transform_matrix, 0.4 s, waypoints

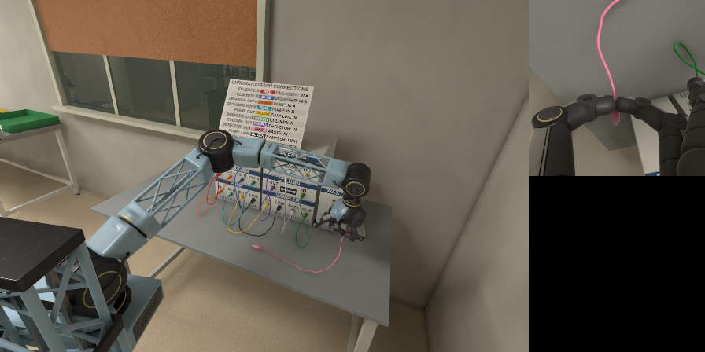R 489 -688 144, 26 -5 -96, 55 83 10, 0, tips 0 -14 158, 30 105 171, 0 7 160, -30 105 171. Base. Camera -340 -492 774, 88 13 -45, 16 -99 4
matrix: -0.792 0.552 0.261 0.489 0.560 0.827 -0.053 -0.688 -0.245 0.105 -0.964 0.144; gripper: 0.000; thumb: 0.000 -0.014 0.158; index: 0.030 0.105 0.171; middle: 0.000 0.007 0.160; ring: -0.030 0.105 0.171
base: 0.000 0.000 0.000

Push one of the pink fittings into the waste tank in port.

matrix: -0.962 0.135 0.237 0.575 0.160 0.983 0.091 -0.647 -0.221 0.125 -0.967 0.145; thumb: 0.000 -0.002 0.151; index: 0.030 0.104 0.172; middle: 0.000 -0.012 0.148; ring: -0.030 0.104 0.172
